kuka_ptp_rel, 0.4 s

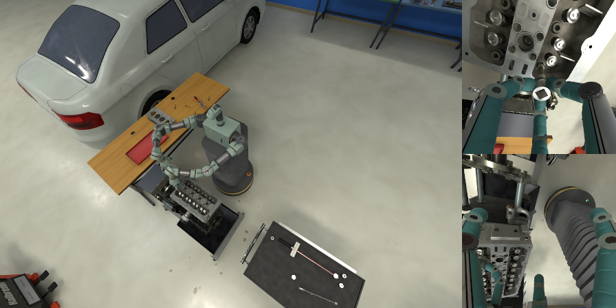R joints 98 42 -86 91 147 -123 -71, 508 -231 1033, -12 8 -99, -96 25 14, 142, tips 0 -82 146, 71 41 147, -71 41 147. L joints 83 -10 -66 52 103 -124 -30, 610 -88 980, 17 2 -99, 62 77 12, 16, tips 0 19 145, 12 -6 144, -14 -6 145. Torso joints 361. Base. Camera 748 730 2515, -36 -34 -87, -57 82 -9

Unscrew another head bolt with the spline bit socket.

R: PTP_REL {A1 -0.03, A2 0.02, A3 0.01, A4 -0.04, A5 -0.01, A6 -0.01, A7 -0.06}
L: PTP_REL {A1 0.38, A2 -0.80, A3 -0.11, A4 -2.09, A5 -0.65, A6 1.39, A7 5.76}
L: GRIP(21.0)
